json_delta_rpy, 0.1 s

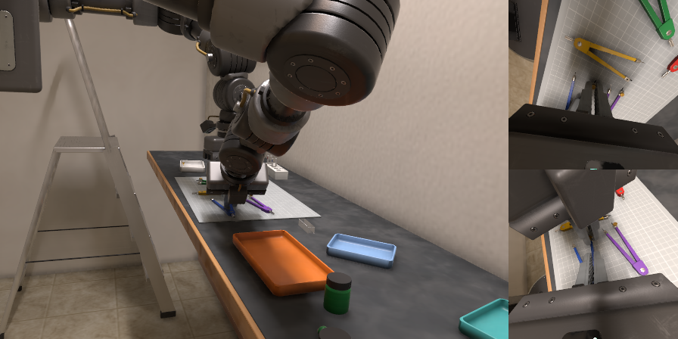R 473 -78 18, 26 70 -67, 94 -35 1, 5. L 490 -35 23, 0 0 -100, 100 3 0, 7. Base. Camera 105 -786 257, 50 84 -21, 87 -50 6

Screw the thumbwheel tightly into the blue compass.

{"right": {"grip": 0.00}, "left": {"position": {"x": 0.1, "y": 0.5, "z": 0.0}, "rotation": {"roll": 0.0, "pitch": -0.2, "yaw": -12.8}, "grip": 0.00}}
